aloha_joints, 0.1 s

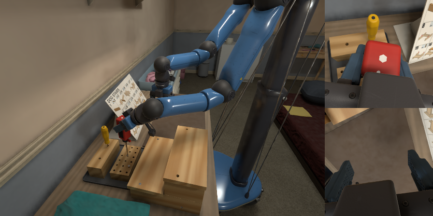R joints -50 44 49 0 -93 -26, 465 240 238, 0 -1 -100, 97 -25 0, 94. L joints 36 17 79 43 -69 -63, 612 426 233, 72 -26 -64, -35 -94 -1, 46. Torso joints 834. Base. Camera 324 963 681, 16 -84 -52, -98 -19 0
[0.628, 0.288, 1.386, 0.754, -1.201, -1.097, 0.49, -0.872, 0.769, 0.851, -0.007, -1.628, -0.447, 1.00, 0.834, 0.000, 0.000, 0.000]

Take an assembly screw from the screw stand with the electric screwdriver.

[0.628, 0.287, 1.377, 0.758, -1.193, -1.106, 0.39, -0.872, 0.768, 0.852, -0.007, -1.628, -0.447, 1.00, 0.834, 0.000, 0.000, 0.000]
